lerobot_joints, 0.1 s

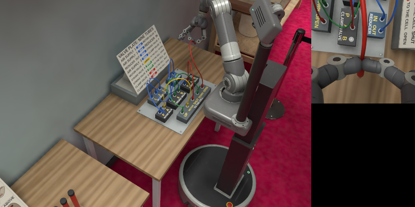R joints 29 37 -22 83 -3 105 -98, 499 -301 1137, -3 47 -88, 99 11 3, 0, tips 0 -13 159, 30 95 177, 0 7 161, -30 94 176. Torso joints 859. Base. Camera -273 1207 2344, 39 -54 -74, -81 -59 0
{"j1.pos": 29.1, "j2.pos": 37.4, "j3.pos": -22.1, "j4.pos": 83.2, "j5.pos": -3.3, "j6.pos": 104.7, "j7.pos": -97.6, "grip.pos": 0, "thumb_x.pos": 0.0, "thumb_y.pos": -13.3, "thumb_z.pos": 158.6, "index_x.pos": 30.3, "index_y.pos": 94.6, "index_z.pos": 176.5, "middle_x.pos": 0.0, "middle_y.pos": 7.3, "middle_z.pos": 160.6, "ring_x.pos": -30.3, "ring_y.pos": 94.2, "ring_z.pos": 176.2, "t1.pos": 859.0, "forward.pos": 0.0, "left.pos": 0.0, "turn_left.pos": 0.0}

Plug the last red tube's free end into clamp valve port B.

{"j1.pos": 31.4, "j2.pos": 37.0, "j3.pos": -19.8, "j4.pos": 91.3, "j5.pos": -1.0, "j6.pos": 106.9, "j7.pos": -100.6, "grip.pos": 0, "thumb_x.pos": 0.0, "thumb_y.pos": 4.7, "thumb_z.pos": 146.1, "index_x.pos": 30.3, "index_y.pos": 94.5, "index_z.pos": 176.6, "middle_x.pos": 0.0, "middle_y.pos": -20.5, "middle_z.pos": 139.5, "ring_x.pos": -30.3, "ring_y.pos": 93.6, "ring_z.pos": 177.0, "t1.pos": 859.0, "forward.pos": 0.0, "left.pos": 0.0, "turn_left.pos": 0.0}
